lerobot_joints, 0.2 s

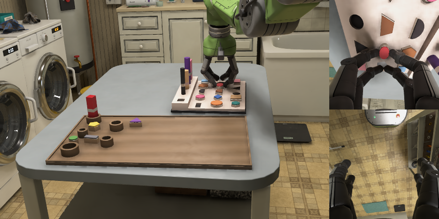R joints -29 -38 90 59 123 144 62, 388 -28 127, 0 0 -100, 0 100 0, 126, tips 18 -74 147, 18 74 147, -18 74 147, -18 -74 147. L joints 30 30 20 46 35 -100 -76, 606 485 34, 22 5 -97, -23 97 0, 16, tips 19 16 147, 18 -17 147, -18 -9 144, -18 8 144. Torso joints 785. Base. Camera -523 235 401, 87 33 -37, 34 -94 -5
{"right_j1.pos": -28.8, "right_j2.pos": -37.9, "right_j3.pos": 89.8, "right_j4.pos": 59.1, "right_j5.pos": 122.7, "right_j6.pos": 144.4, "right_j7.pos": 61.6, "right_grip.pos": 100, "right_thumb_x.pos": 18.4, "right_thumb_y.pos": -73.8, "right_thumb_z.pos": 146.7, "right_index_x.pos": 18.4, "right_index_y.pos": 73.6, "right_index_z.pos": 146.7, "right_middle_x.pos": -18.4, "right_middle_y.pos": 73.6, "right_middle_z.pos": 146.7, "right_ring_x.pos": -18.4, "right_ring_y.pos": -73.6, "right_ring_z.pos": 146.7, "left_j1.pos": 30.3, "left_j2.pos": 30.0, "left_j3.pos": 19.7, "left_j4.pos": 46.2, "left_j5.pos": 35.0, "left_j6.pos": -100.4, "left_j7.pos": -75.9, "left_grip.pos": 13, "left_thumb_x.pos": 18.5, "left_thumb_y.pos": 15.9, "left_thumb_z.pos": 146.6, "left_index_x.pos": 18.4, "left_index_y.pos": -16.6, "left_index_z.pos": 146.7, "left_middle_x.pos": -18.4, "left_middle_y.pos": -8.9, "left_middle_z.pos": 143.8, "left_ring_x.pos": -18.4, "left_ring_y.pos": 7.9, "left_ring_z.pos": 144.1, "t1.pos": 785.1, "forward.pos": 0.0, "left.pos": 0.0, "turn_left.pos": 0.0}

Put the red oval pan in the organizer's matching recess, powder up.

{"right_j1.pos": -28.8, "right_j2.pos": -37.9, "right_j3.pos": 89.8, "right_j4.pos": 59.1, "right_j5.pos": 122.7, "right_j6.pos": 144.4, "right_j7.pos": 61.6, "right_grip.pos": 100, "right_thumb_x.pos": 18.4, "right_thumb_y.pos": -73.8, "right_thumb_z.pos": 146.7, "right_index_x.pos": 18.4, "right_index_y.pos": 73.6, "right_index_z.pos": 146.7, "right_middle_x.pos": -18.4, "right_middle_y.pos": 73.6, "right_middle_z.pos": 146.7, "right_ring_x.pos": -18.4, "right_ring_y.pos": -73.6, "right_ring_z.pos": 146.7, "left_j1.pos": 30.3, "left_j2.pos": 30.0, "left_j3.pos": 19.7, "left_j4.pos": 46.2, "left_j5.pos": 35.0, "left_j6.pos": -100.5, "left_j7.pos": -75.8, "left_grip.pos": 1, "left_thumb_x.pos": 18.5, "left_thumb_y.pos": 13.9, "left_thumb_z.pos": 145.5, "left_index_x.pos": 18.4, "left_index_y.pos": -14.6, "left_index_z.pos": 145.7, "left_middle_x.pos": -18.4, "left_middle_y.pos": -8.6, "left_middle_z.pos": 143.4, "left_ring_x.pos": -18.4, "left_ring_y.pos": 7.5, "left_ring_z.pos": 143.6, "t1.pos": 785.0, "forward.pos": 0.0, "left.pos": 0.1, "turn_left.pos": 0.0}
